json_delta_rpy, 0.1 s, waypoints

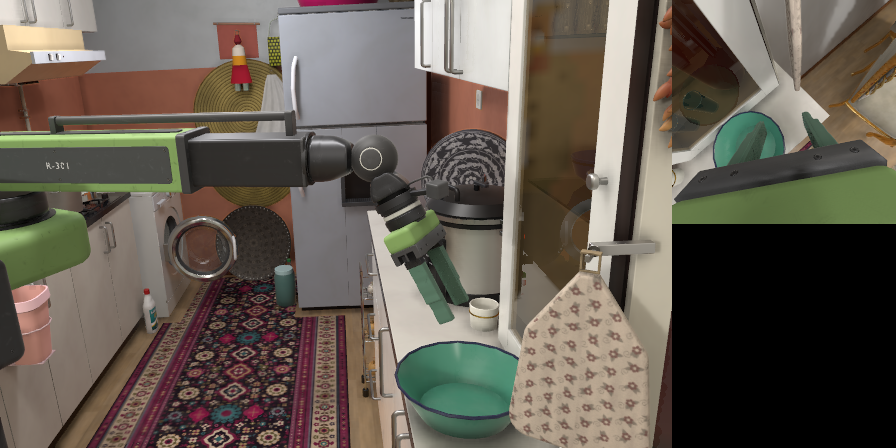R 268 -779 299, 1 -49 -87, -100 -2 0, 62. Camera -508 -1048 687, 82 50 -30, 51 -86 -5

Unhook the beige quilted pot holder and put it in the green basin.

{"arm": {"position": {"x": -39.5, "y": -47.8, "z": -0.4}, "rotation": {"roll": -0.5, "pitch": 0.1, "yaw": -4.0}, "grip": 0.54}}
